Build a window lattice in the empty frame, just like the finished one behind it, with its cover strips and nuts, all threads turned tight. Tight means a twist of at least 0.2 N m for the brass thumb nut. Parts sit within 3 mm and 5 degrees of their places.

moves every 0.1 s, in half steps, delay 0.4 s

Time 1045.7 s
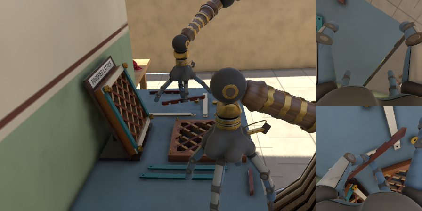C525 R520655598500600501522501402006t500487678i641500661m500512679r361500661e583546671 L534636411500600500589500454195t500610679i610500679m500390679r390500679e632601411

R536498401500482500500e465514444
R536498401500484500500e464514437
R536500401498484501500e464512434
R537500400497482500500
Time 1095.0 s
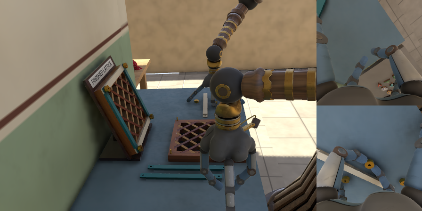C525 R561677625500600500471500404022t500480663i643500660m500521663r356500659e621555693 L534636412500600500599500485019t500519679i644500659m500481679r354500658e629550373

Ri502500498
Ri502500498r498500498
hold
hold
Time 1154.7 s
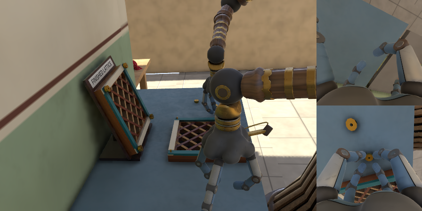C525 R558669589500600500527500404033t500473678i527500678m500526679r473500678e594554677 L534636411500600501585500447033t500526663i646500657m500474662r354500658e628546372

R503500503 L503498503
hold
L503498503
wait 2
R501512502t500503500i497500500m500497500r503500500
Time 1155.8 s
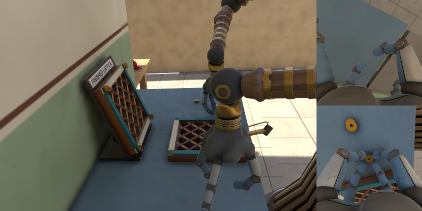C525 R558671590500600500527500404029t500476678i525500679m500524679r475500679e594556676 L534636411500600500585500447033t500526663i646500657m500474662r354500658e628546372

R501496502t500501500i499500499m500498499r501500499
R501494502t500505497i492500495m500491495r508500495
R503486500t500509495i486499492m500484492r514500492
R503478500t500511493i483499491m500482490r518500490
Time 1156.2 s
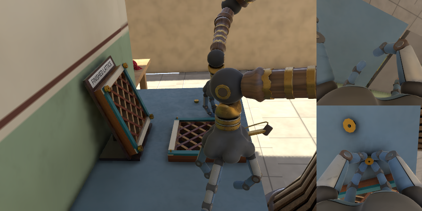C525 R558673590500600500527500404022t500479679i521500679m500521679r479500679e595557676 L534636411500600500585500447033t500526663i646500657m500474662r354500658e628546372

R500464500r517501491
R499450496500498500500i485499492m501484491
R489436483500492500500
R478430466500486500500
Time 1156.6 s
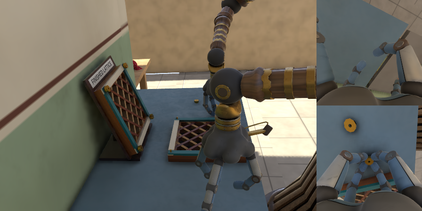C525 R558670590500600500527500404019t500480678i519501678m499519678r480499678e594555676 L534636411500600500585500447033t500526663i646500657m500474662r354500658e628546372

R468446451500476500500
R461468442500468500500
R458484439500466500500e435480439
R458494439500466500500
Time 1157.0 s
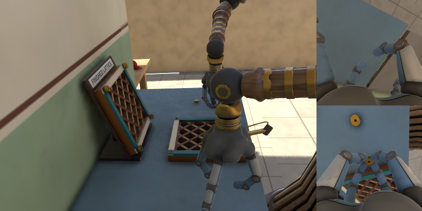C525 R555657586500600500532500405019t500481678i519501678m499519678r480499678e590548676 L534636411500600500585500447033t500526663i646500657m500474662r354500658e628546372

R462498441500466500500
R462500441498466501500
R461498442498466501500
R461498442498466501500
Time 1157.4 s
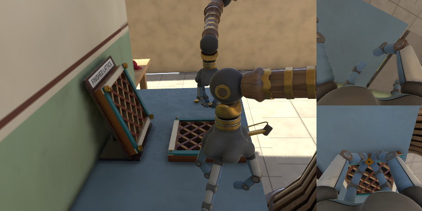C525 R546653572500600500555500416019t500481678i519501678m499519678r480499678e576544664 L534636411500600500585500447033t500526663i646500657m500474662r354500658e628546372

R459498440498466501500m502484491r516502491e461490436
R461500442498466501500e463488435
R461500442498464501500
R461498442498464501500
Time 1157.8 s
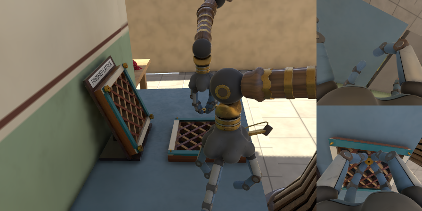C525 R536653559500600500575500434019t500481678i519501678m499519678r480499678e567543650 L534636411500600500585500447033t500526663i646500657m500474662r354500658e628546372

R461496442498466501500
R461498442500466503500
R461500442500466503500
R461498442498466501500e480496428
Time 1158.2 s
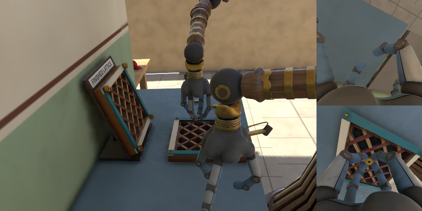C525 R527653545501600500590499457019t500481678i519500678m499519678r480500678e559541635 L534636411500600500585500447033t500526663i646500657m500474662r354500658e628546372

R461498442498466501500
R461498442500466503500
R462498443500466503500
R461498442498466501500
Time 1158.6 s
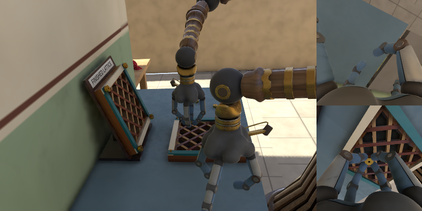C525 R517653532501600500598499482019t500481678i519500678m500519678r480500678e554541620 L534636411500600500585500447033t500526663i646500657m500474662r354500658e628546372

R457500437498468501500e496504413
R456504433498472501500e501506403
R461512439500480503500i485498492m502483491r516502491
R468522451500490503500
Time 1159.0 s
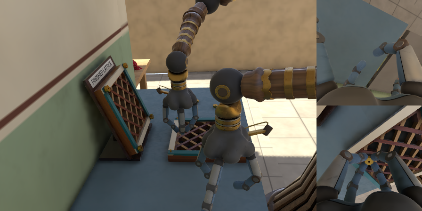C525 R508653518501600500600499509019t500481678i519500678m500519678r480500678e552542604 L534636411500600500585500447033t500526663i646500657m500474662r354500658e628546372

R480524472500496503500
R492524491
R500514500
hold
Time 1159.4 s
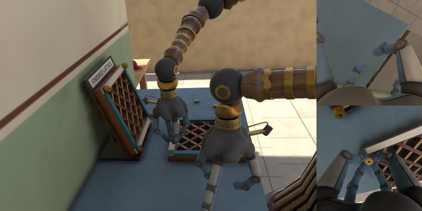C525 R499656505501600500597499525019t500481678i519500678m500519678r481500678e554545583 L534636411500600500585500447033t500526663i646500657m500474662r354500658e628546372

hold
hold
R503504500
R503510500t500510495i486499493m501485492r515502492
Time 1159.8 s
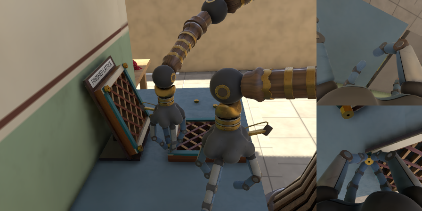C525 R497659503500600500597500525019t500480678i519500678m500519678r481500678e555548580 L534636411500600500585500447033t500526663i646500657m500474662r354500658e628546372

R504512502
R503510503t500509495i487499493r514502492
R503508500m501486492r514502493
R503504500498502501500
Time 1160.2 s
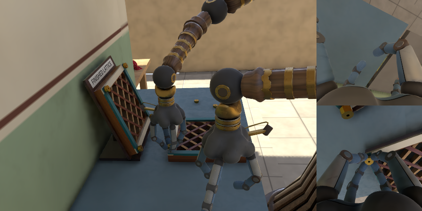C525 R497660503500600500597500525019t500480678i519500678m500519678r481500678e556548579 L534636411500600500585500447033t500526663i646500657m500474662r354500658e628546372

R501502502498516501500
R503502503500536500500e501500492
R504500502500562500500
R503502500500584500500
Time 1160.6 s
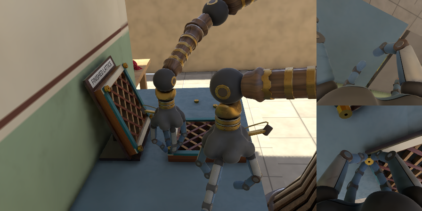C525 R497662503500600500597500525019t500480678i519500678m500519678r481500678e556550579 L534636411500600500585500447033t500526663i646500657m500474662r354500658e628546372

R503502503500594500500t500508496m500486493r513500493e502504493
R503500503500594500500
R504500502500594500500
R503502503500594500500e502504493
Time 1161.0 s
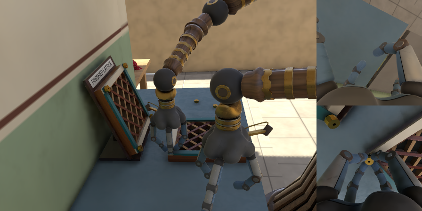C525 R497662503500600500598500481019t500480678i520500678m501519678r481500678e556550579 L534636411500600500585500447033t500526663i646500657m500474662r354500658e628546372

R503502503500594500500
R503500503500594500500i487500494
R503500503500594500500e501504492
R503502503500594500500
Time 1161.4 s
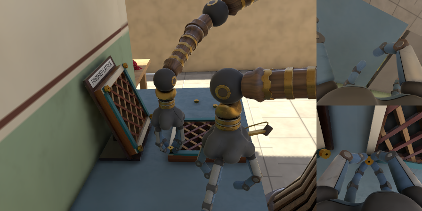C525 R497662503500600500561500421019t500480678i520500678m500519678r481500678e556550579 L534636411500600500585500447033t500526663i646500657m500474662r354500658e628546372

R504500502500594500500
R504500502500594500500e502504493
R503502503500594500500
R503500503500594500500
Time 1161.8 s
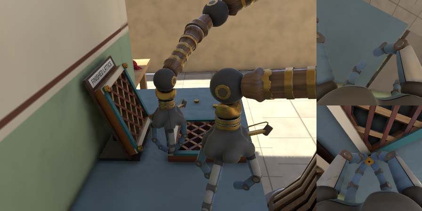C525 R497662503500600500494500400019t500480678i520500678m500519678r481500678e557551579 L534636411500600500585500447033t500526663i646500657m500474662r354500658e628546372

R504500502500594500500e502504493
R504502502500594500500
R504500502500592500500
R504500502500592500500e502504493
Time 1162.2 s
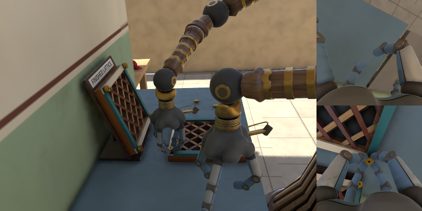C525 R497662503500600500429500429019t500480678i519500678m500519678r481500678e557552579 L534636411500600500585500447033t500526663i646500657m500474662r354500658e628546372

R504500502500592500500
R503500500500594500500e517538499
R503500500500598500500e531568500
R504500502498600501500e536576497
